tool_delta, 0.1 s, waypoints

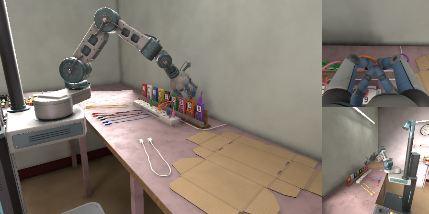R 155 273 1080, 55 75 36, -5 46 -89, 5, tips 0 -16 155, 16 0 155, 0 8 151, -8 0 152. Base. Camera 416, 0 30 95, 100 -1 0

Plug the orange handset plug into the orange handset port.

R493505508499496501495t500532477i454500458m500465466r537500465 B499500500
